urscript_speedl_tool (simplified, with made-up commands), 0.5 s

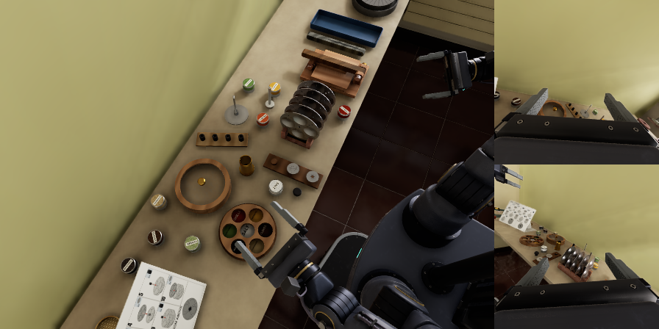R 504 826 683, -99 9 -7, -10 -37 92, 110. L -19 699 184, -65 8 76, 67 -41 62, 110. Base. Camera 1138, -6 90 43, 100 6 0

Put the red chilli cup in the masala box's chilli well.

right: speedl(in_tool([0.008, -0.006, 0.001, 0.00, 0.00, -0.01]), a=5)
right: rq_move(0)
left: speedl(in_tool([0.003, -0.007, -0.007, 0.00, 0.00, 0.00]), a=5)
left: rq_move(0)
set_base([0.038, -0.060, 0.076])
